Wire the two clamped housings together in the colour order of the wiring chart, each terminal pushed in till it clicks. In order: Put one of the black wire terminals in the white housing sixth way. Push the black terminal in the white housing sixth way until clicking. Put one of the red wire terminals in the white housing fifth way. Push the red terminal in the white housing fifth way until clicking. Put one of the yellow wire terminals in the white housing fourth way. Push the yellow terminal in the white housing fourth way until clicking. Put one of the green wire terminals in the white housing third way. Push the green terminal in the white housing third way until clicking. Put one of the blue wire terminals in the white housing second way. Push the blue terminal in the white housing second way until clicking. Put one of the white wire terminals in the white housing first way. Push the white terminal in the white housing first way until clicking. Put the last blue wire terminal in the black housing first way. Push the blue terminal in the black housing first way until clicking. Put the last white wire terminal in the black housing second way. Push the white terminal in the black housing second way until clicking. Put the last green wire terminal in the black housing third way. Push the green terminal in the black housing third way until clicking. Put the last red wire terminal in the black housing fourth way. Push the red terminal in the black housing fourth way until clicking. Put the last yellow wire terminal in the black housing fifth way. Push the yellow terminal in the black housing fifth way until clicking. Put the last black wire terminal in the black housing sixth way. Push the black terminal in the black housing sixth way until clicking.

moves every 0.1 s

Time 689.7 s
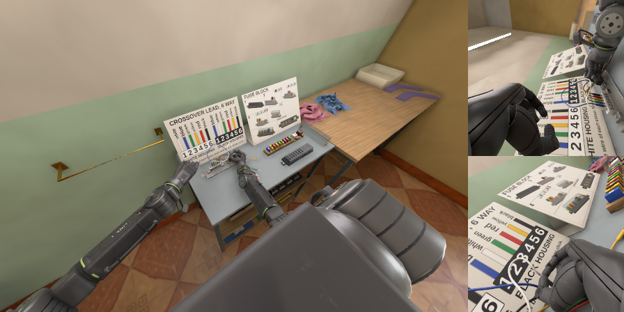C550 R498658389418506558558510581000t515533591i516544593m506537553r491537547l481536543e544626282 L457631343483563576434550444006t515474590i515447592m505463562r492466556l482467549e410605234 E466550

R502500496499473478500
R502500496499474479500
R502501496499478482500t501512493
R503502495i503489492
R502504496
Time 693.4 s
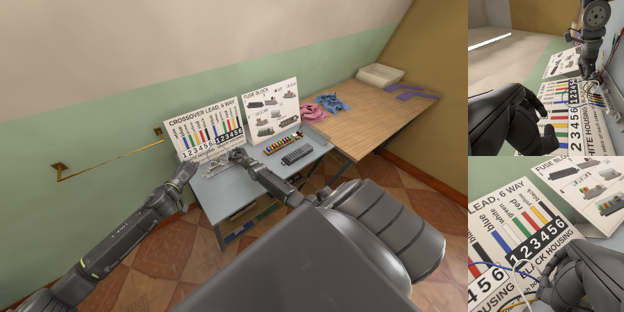C550 R496657388409527531532500595000t514533591i516543591m506536557r492534552l482533547e564619292 L457631343483563576434550444006t515474590i515447592m505463562r492466556l482467549e410605234 E466550

R500502498t501507496i501494496m500500498r500500498l501501498
R501504498t501505498i501496498
R501507498t501505497r500501499l500500499
R501509498
R501510498m500500501
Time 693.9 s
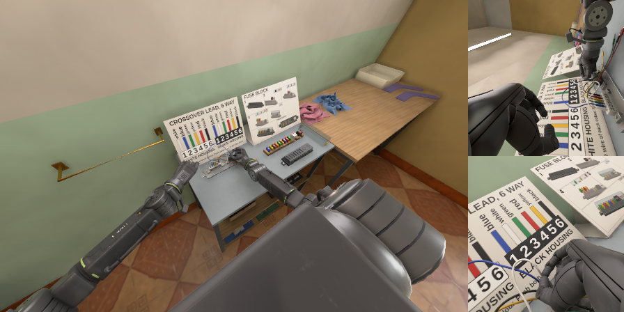C550 R497658388409527531532500595000t515533591i517543591m506536556r492535550l482534545e564619294 L457631343483563576434550444006t515474590i515447592m505463562r492466556l482467549e410605235 E466550

R501510498
R501510498r500500501l500500501
R501508499m500500501
Ri500495497
Rt501507497i501494497
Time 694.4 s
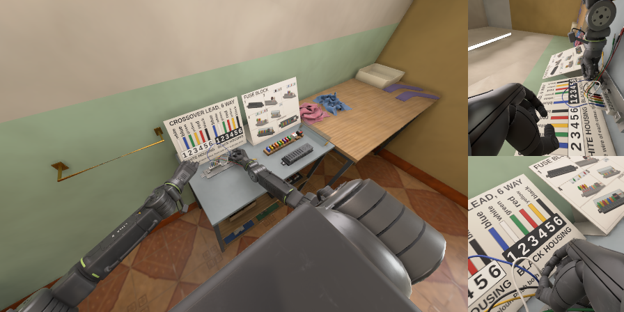C550 R497660388409527531532500595000t515533590i516543591m506536557r492535551l482534546e563619294 L457631344483563576434550444006t515474590i515447592m505463562r492466556l482467549e410605234 E466550

Ri501493496
Rt501508496m500500499r500500499
Rt500509495i499492495l500500499
Ri499492495m500501499
Rt500510495m500501499r500500499
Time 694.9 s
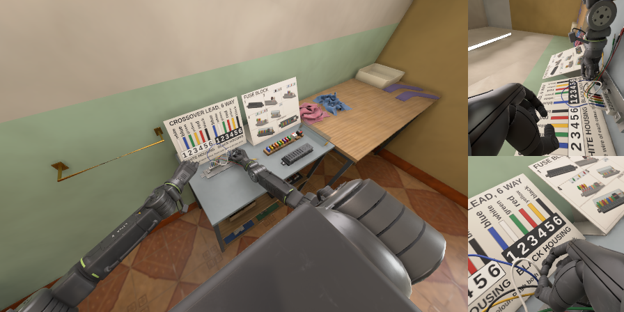C550 R497660388409527531532500595000t516533591i518543592m506537556r492535550l482534545e563619294 L457631344483563576434550444006t515474590i515447592m505463562r492466556l482467549e410605235 E466550

R500504498t501511494i500490494l501501499
R501507498m500500499r500501499
R501508498t502512493i503489493m500500499r500501498l500501499
Rm500500498l500500499
R501506498t502513492i503488492
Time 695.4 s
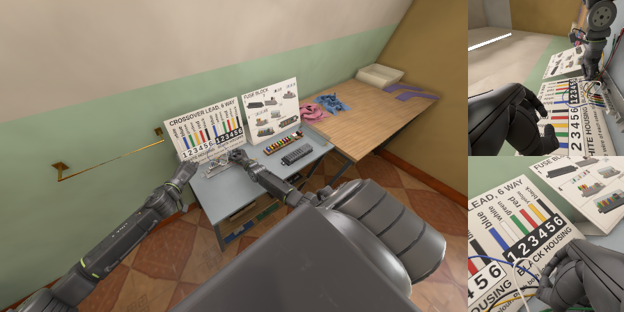C550 R497660389409527531532499595000t515533590i516543591m506537554r492536548l482535544e563619295 L457631344483563576434550444006t515474590i515447592m505463562r492466556l482467549e410605235 E466550

R501503498l500500499
R501500499
R501498499r499501499
R501497498m500500499
R501497498t501512493i502489493
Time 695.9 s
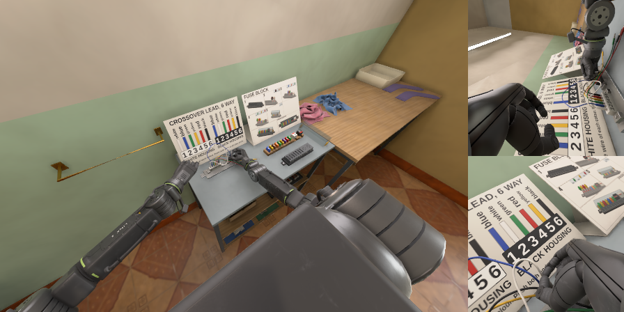C550 R497659388409527531532500595000t515533590i516543591m506537553r491536547l482535543e564619294 L457631343483563576434550444006t515474590i515447592m505463562r492466556l482467549e410605234 E466550

R501497498t501509496i501493496
Rt501505498i501496498m500500501r500499501l501500501
R500497499m500500502r500499502
Rt500506497
Ri500494496
Rt501507496
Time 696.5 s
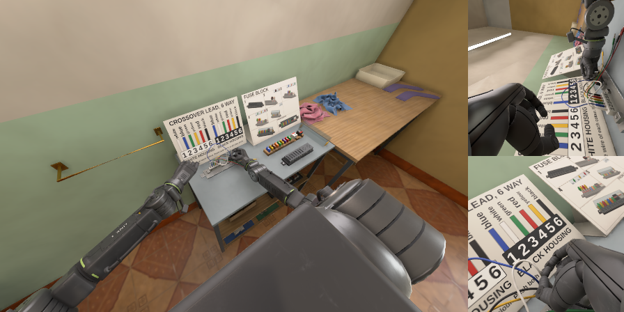C550 R497659388409527531532500595000t515533591i517543592m506537555r491536549l482535544e564619293 L457631343483563576434550444006t515474590i515447592m505463562r492466556l482467549e410605234 E466550

Ri501493496
Rt501504497i500497497m500500502r500500501l500499501
Rt500498499i499504499m499500505l500499503
Rt500494500i499509500m499499507r501498504l501499505
Rt501493500i499509500l500500503
Rr500499503l500500502
Rt500498500m500500501l500500501
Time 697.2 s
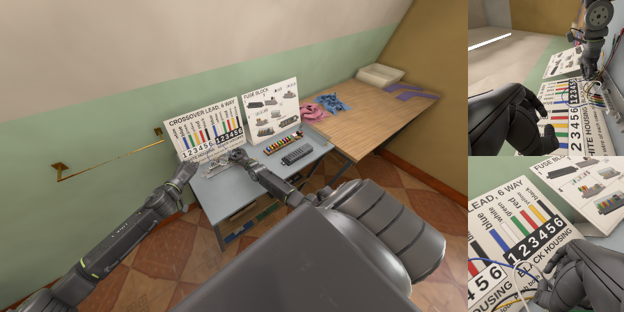C550 R497659388409527531532500595005t515527590i515552591m505536562r492534553l482534548e564619293 L457631343483563576434550444006t515474590i515447592m505463562r492466556l482467549e410605234 E466550

Rr500500502l500499502
R501499498500499500500r500500502l500500501
R505497497500498500500l500499501
R511495496500495499500
R518491495500492498500
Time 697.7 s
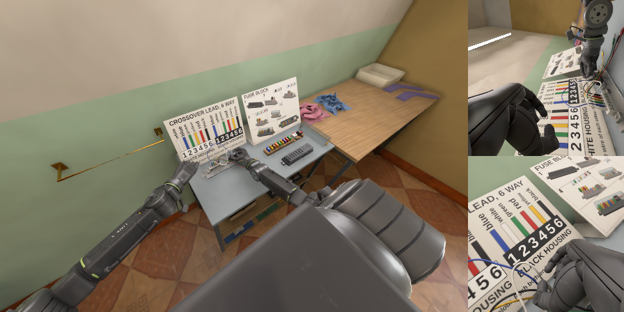C550 R499658387408528528530500596006t515526591i515553591m505536562r492534555l482533550e566618294 L457631343483563576434550444006t515474590i515447592m505463562r492466556l482467549e410605234 E466550

R525486494499489495500
R532477492498486489500
R536471490497485482500
R535471485497490474500
R532475481497496469500
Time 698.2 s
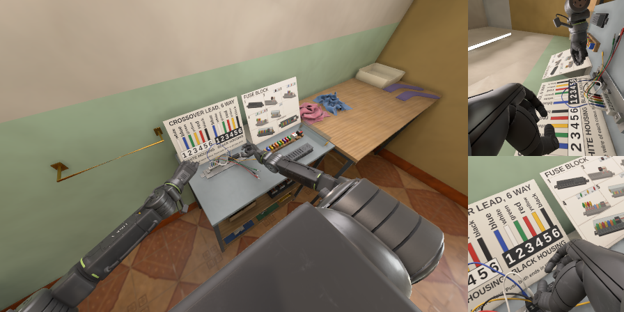C550 R511650383413547513514499599006t515526591i515553591m505536562r492534555l482532550e586603300 L457631343483563576434550444006t515474590i515447592m505463562r492466556l482467549e410605234 E466550

R528480478499503466500
R526484478500508465500
R525488479501512465500
R525492480502514465500
R524497479502515465500
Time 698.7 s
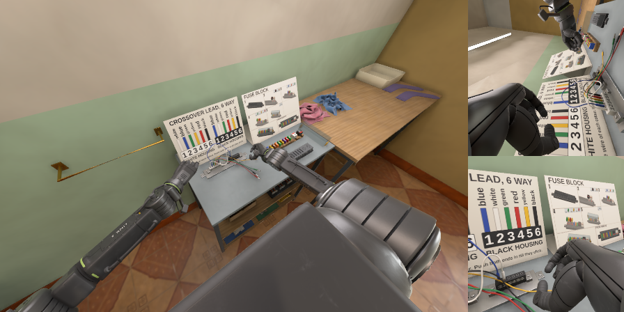C550 R522646376446581521523490597006t515526591i515553591m505536562r492534555l482532550e590607287 L457631343483563576434550444006t515474590i515447592m505463562r492466556l482467549e410605234 E466550

R524503478503515465500
R524515477502515466500e485516484
R524527477502514468500e483516485
R522535479502512473500e483515485
R519536482502509479500e485514486
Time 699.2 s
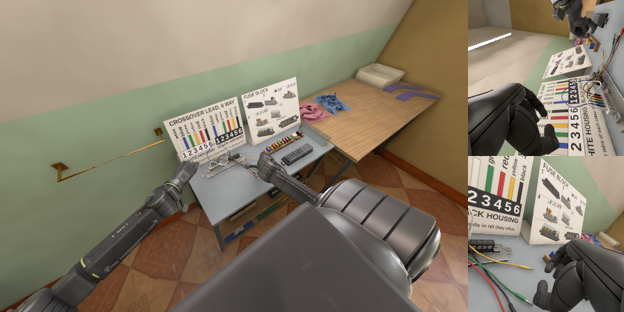C550 R533655368489595530533475591006t515526591i515553591m505536562r492534555l482532550e585613280 L457631343483563576434550444006t515474590i515447592m505463562r492466556l482467549e410605234 E466550

R512526487501506486500
R506515492
hold
hold
hold
hold
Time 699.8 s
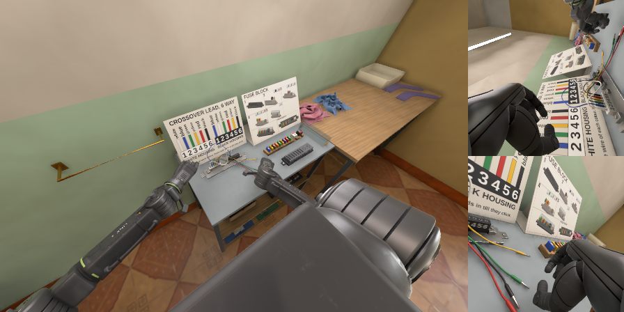C550 R536661366499595531534471590006t515526591i515553591m505536562r492534555l482532550e582616278 L457631343483563576434550444006t515474590i515447592m505463562r492466556l482467549e410605234 E466550

R494508508490501500500t500501499i500499499
R487517517480501499500t501506498i501495498m500500499r500500499l501501498
R483523522475501499500t500502499i500498499m500500501r499500500l501500500
R483524520476500499500t501506498i501494498m500500498r500500498l500500498
R488522513483500500500t499498501i499502501m500500501r500500501l500500501
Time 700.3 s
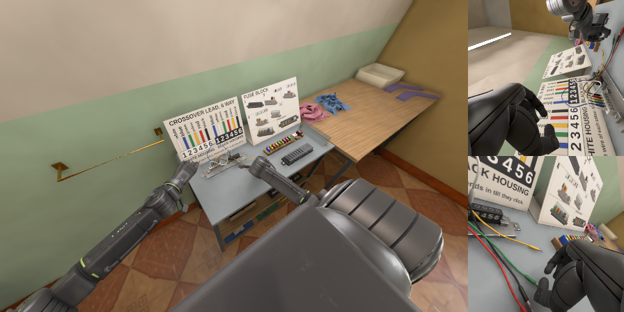C550 R531668371500600509535491593000t515530589i515550590m505536562r491534555l482533550e574617288 L457631343483563576434550444006t515474590i515447592m505463562r492466556l482467549e410605234 E466550

R493519506490500500500
R497515501i499503502
R499511500t500498501
R500507499
hold
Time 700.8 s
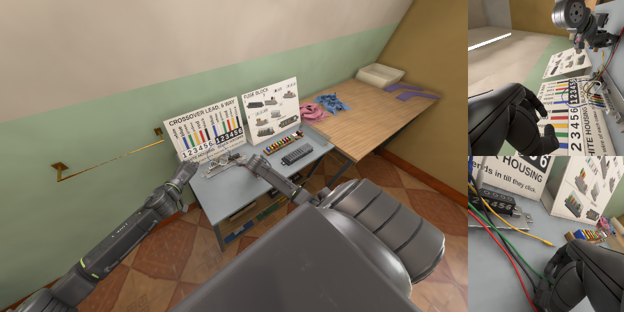C550 R530674373500600500535500594003t514528590i515552592m505536562r492534556l482533550e569618292 L457631343483563576434550444006t515474590i515447592m505463562r492466556l482467549e410605234 E466550

hold
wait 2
R500501499500500500500t500498501
hold
hold
R500500499t500503501i500496500
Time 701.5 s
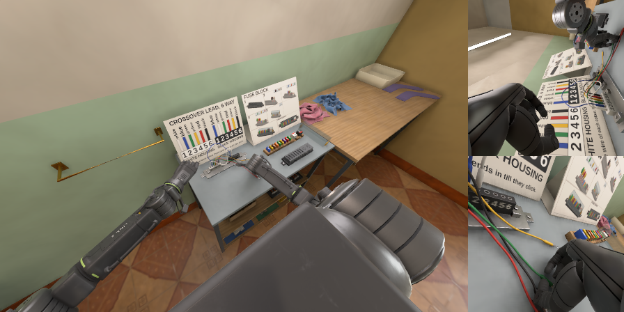C550 R530674373500600500535500594003t514528590i515552592m505536562r492534556l482533550e569618292 L457631343483563576434550444006t515474590i515447592m505463562r492466556l482467549e410605234 E466550

Rt500504501i500495500
Ri501495500
Rt501503500i501495500
R500499498t501503500i501495500
Rt501499499i500499499
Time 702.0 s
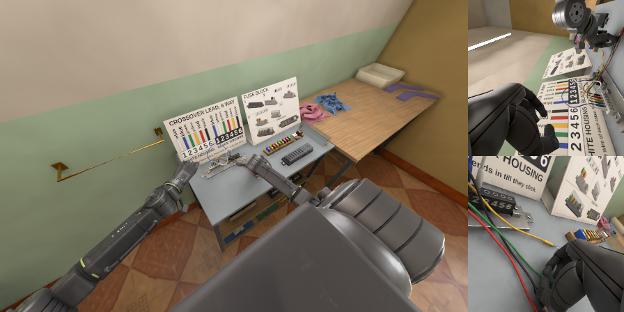C550 R530674373500600500535500594000t514532591i516546593m505536562r492534556l482533550e569618292 L457631343483563576434550444006t515474590i515447592m505463562r492466556l482467549e410605234 E466550

Rt500502498i500497497m500500499r500500498l500500499
Rt501503497m500500497l501500498
Rt500503499i500497499r500500497
Ri500498499m500500497l501500498
R500496499t501506497i501495497m500500497r500500498l500500498
